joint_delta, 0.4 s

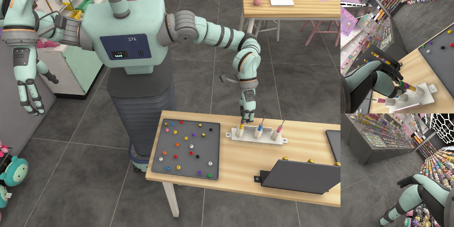R joints 138 56 -89 88 -112 99 -149, 527 -84 1250, 0 0 -100, 100 0 0, 81, tips 13 -10 103, 18 89 104, 3 90 105. L joints -12 63 33 129 87 -97 59, 375 453 935, 0 0 -100, -98 -18 0, 15, tips 12 -25 104, 20 -52 106, 6 -53 106. Torso joints 215. Base. Camera 866 248 1592, -62 -9 -78, -3 100 -9

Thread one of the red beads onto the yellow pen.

L499530522500535489519504t500500500i500497499m500499500
